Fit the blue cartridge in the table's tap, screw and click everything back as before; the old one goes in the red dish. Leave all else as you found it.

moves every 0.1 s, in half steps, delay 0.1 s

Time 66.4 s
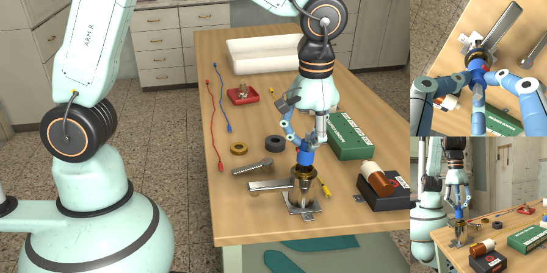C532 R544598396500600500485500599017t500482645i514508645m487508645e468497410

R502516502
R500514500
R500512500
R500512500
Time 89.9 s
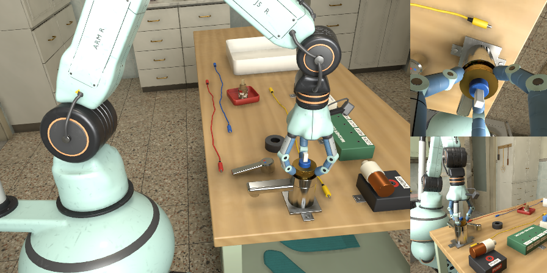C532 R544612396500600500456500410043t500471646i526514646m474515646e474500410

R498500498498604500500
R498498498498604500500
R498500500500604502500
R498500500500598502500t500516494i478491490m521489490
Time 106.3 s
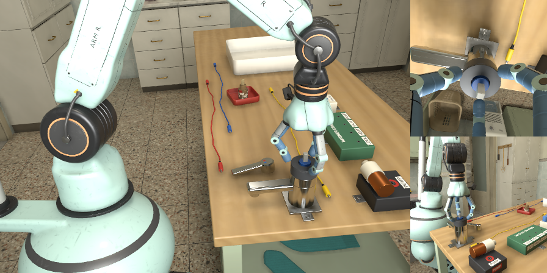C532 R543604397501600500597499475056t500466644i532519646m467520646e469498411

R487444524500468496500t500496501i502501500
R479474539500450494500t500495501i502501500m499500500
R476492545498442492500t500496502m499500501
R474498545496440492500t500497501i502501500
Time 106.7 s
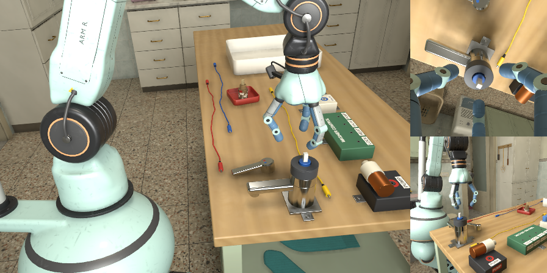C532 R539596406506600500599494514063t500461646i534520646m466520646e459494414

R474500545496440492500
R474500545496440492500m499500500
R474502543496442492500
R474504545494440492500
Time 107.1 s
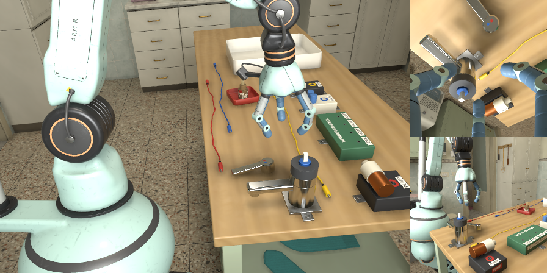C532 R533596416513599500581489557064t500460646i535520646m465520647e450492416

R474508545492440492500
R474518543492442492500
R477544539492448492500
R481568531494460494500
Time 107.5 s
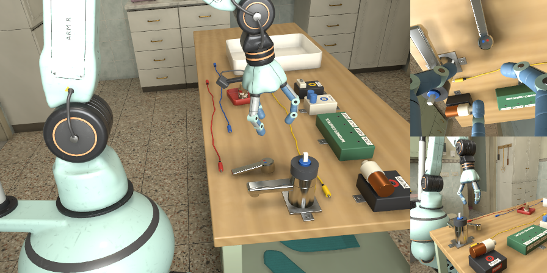C532 R528603425519598501550490586065t500460646i535520646m465520647e445491418

R489582518496478498500
R498584504
R500568500
R500548500
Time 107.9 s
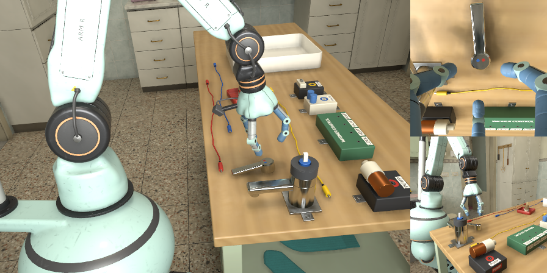C532 R527620426519598500545491589065t500460646i535520646m465520647e455494421

R498524500
hold
hold
hold
R504516504496494500500t500504501i496498501m504498500
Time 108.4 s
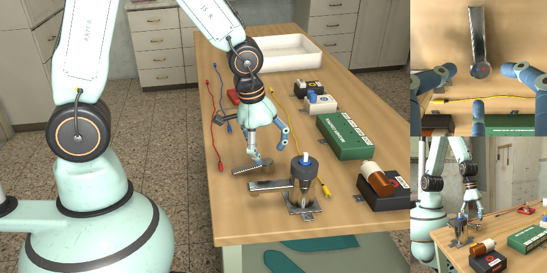C532 R527621426519598501545490589065t500460646i535520646m465520647e457495421

R508534508492488500500
R510542506492490500500t500505500i496498500m505498500
R508544502494496500500t500506498i493496498m507496498
R506536500t500522493i474485489m526485489
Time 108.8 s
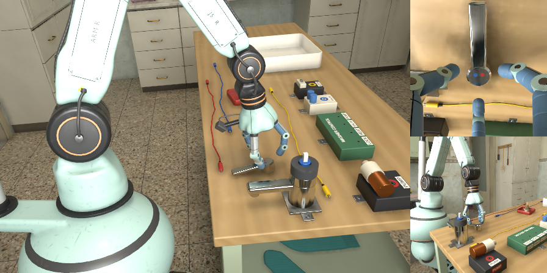C532 R529630427519598496540495592053t500466646i530518646m470517646e465499425

R504524498t500504500i496498500m504498500
R502514500t500500502i500500503m496502503
R500508500t500512496i486491494m516491493
Rt500532482i463478472m539477471
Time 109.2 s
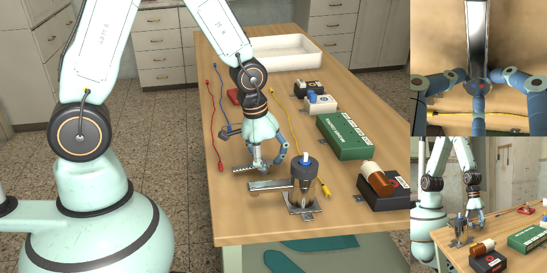C532 R530634427520598496540496592033t500475645i520512645m478513645e468501426

R500500500t500542469i454473451m547473451
Rt500540471i456475454m545474455
Ri457475455
R500496500m543473456
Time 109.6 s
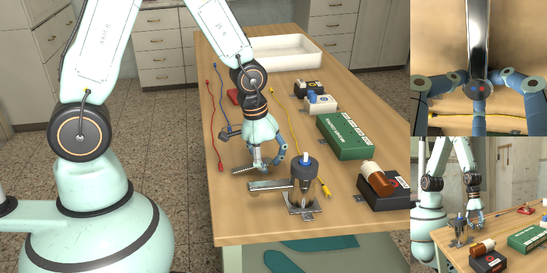C532 R530634427520598496540496592028t500477644i518512643m481512644e468501426

R496480500i457474455
R492458500
R492434500
R494414502500500502500
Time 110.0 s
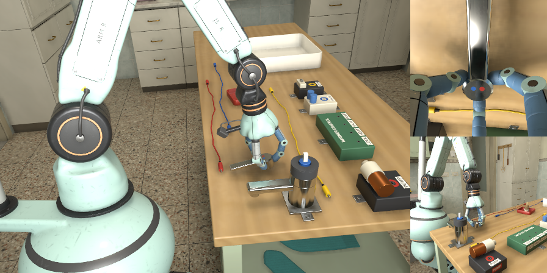C532 R528627427520598496540495592028t500477644i518512643m481512644e461497424

R500402500502500504500
R506402498502502504500
R512404490502502506500
R519410479502502508500
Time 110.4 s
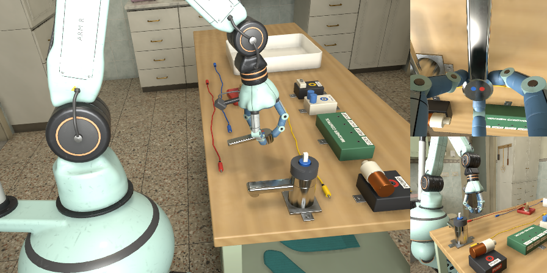C532 R529604427517599497541495591028t500477644i518512643m481512644e448492419

R530432453502502510500
R539458429502504512500
R543482415502504514500
R543496411502504512500
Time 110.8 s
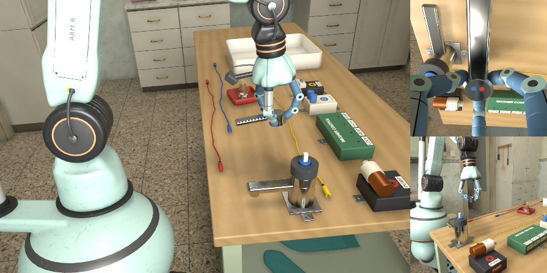C532 R535593415509600499543497590028t500477644i518512643m481512644e453493416

R543502411502504512500i458473455
R537506421502504510500
R524520451500502506500
R509528480
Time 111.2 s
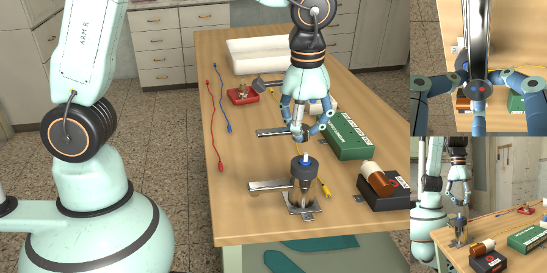C532 R544595396500600501545499589028t500477644i518511643m481512644e466496410

R500520496
R500506500500500500500
hold
hold
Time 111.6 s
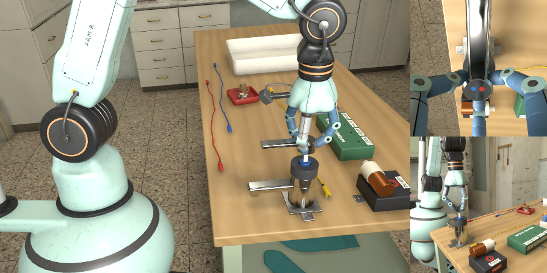C532 R544598396500600500545500589028t500477644i518511643m481512644e467497410

R500508502
R502514502
R502514502500502500500
R500514502
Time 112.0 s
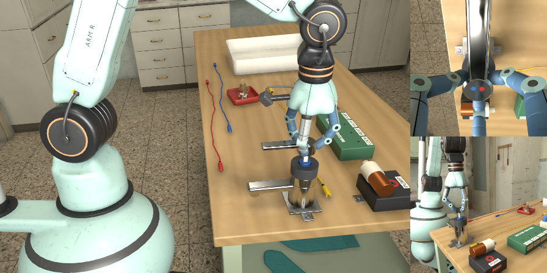C532 R544600396500600500546500589028t500477644i518511643m481512644e469497410

R500512500
R500510500
R500506500
hold
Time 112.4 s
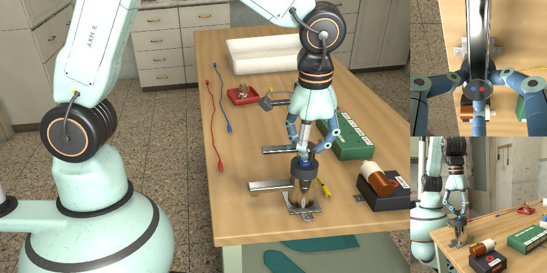C532 R545602396500600500546500589028t500477644i518511643m481512644e469498410

hold
R500510500i458472456m543472456
R500520500
R500522500
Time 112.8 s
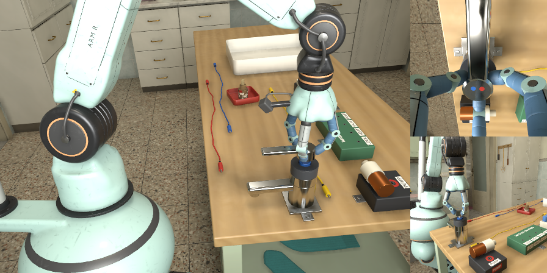C532 R544604396500600500546500589028t500477644i518511644m481512644e470498410

R498524500
R500534500
R500538500i457475455m544474455
R500538500
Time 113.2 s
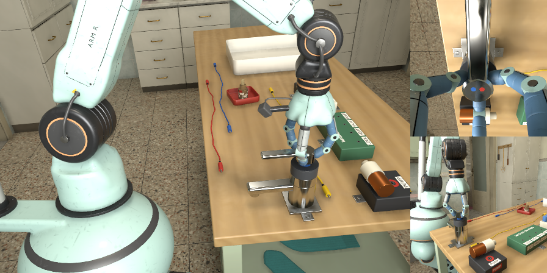C532 R544605396501600500546499589028t500477643i518511642m482512643e471499410

R500534500i457475458m542473457
R500520500
R500506500
R500498500
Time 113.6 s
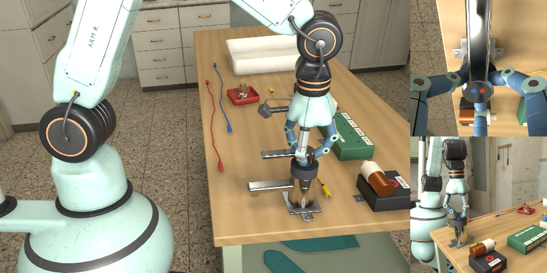C532 R544605396500600500546500589027t500477643i518511642m483513643e471499410

R500492500
R500492500500500500500
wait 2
R500496500t500522489i473484483m526483483
Rt500500499i499500500m501500500
